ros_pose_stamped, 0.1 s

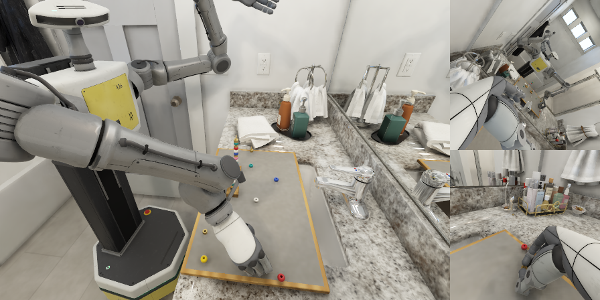R 722 -319 18, 39 25 -88, 57 -82 2, 0, tips 18 39 123, 19 62 125, 7 47 80, -11 43 71. L 609 229 552, 50 -85 -19, -77 -53 35, 104, tips 9 10 133, 25 -112 135, 7 -113 135, -11 -113 131. Base. Camera 717 -609 512, -23 80 -55, 97 26 -2
right_pose: {position: {x: 0.7216, y: -0.3193, z: 0.0184}, orientation: {x: -0.925, y: -0.294, z: -0.233, w: 0.062}}
right_gripper: {position: 0.0000}
right_thumb: {thumb_x: 0.0177, thumb_y: 0.0388, thumb_z: 0.1226}
right_index: {index_x: 0.0192, index_y: 0.0621, index_z: 0.1246}
right_middle: {middle_x: 0.0071, middle_y: 0.0471, middle_z: 0.0800}
right_ring: {ring_x: -0.0105, ring_y: 0.0435, ring_z: 0.0708}
left_pose: {position: {x: 0.6088, y: 0.2286, z: 0.5516}, orientation: {x: 0.729, y: -0.255, z: 0.484, w: 0.411}}
left_gripper: {position: 0.1037}
left_thumb: {thumb_x: 0.0088, thumb_y: 0.0099, thumb_z: 0.1331}
left_index: {index_x: 0.0249, index_y: -0.1125, index_z: 0.1348}
left_middle: {middle_x: 0.0065, middle_y: -0.1125, middle_z: 0.1353}
left_ring: {ring_x: -0.0114, ring_y: -0.1133, ring_z: 0.1313}
base: {forward: 0.0000, left: 0.0000, turn_left: 0.000}

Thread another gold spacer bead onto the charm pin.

right_pose: {position: {x: 0.7215, y: -0.3192, z: 0.0186}, orientation: {x: -0.925, y: -0.294, z: -0.233, w: 0.062}}
right_thumb: {thumb_x: 0.0177, thumb_y: 0.0408, thumb_z: 0.1216}
right_index: {index_x: 0.0192, index_y: 0.0601, index_z: 0.1226}
right_middle: {middle_x: 0.0071, middle_y: 0.0472, middle_z: 0.0801}
right_ring: {ring_x: -0.0105, ring_y: 0.0435, ring_z: 0.0709}
left_pose: {position: {x: 0.6087, y: 0.2285, z: 0.5516}, orientation: {x: 0.729, y: -0.256, z: 0.484, w: 0.410}}
